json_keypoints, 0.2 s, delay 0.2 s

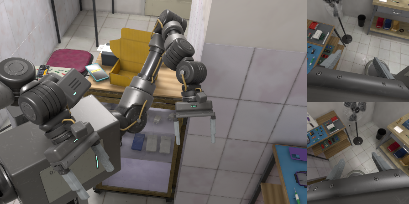R 349 -37 1382, 62 16 -76, 36 -93 9, 82. L 342 314 1269, 55 -33 -77, -64 -75 -14, 96. Base. Camera 719 -216 1970, -56 51 -66, 64 77 5
{"right": {"points": [274.4, -56.5, 1473.1, 331.3, 10.5, 1376.9, 367.5, -83.9, 1386.1]}, "left": {"points": [275.5, 353.3, 1361.0, 304.3, 270.7, 1260.5, 379.0, 357.8, 1277.1]}, "base": [0.0, 0.0, 0.000]}

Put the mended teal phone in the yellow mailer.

{"right": {"points": [274.2, -57.7, 1473.1, 330.5, 9.8, 1376.9, 367.4, -84.3, 1386.0]}, "left": {"points": [274.5, 352.9, 1361.4, 303.4, 270.3, 1260.8, 378.1, 357.5, 1277.6]}, "base": [-95.5, -11.0, 0.235]}
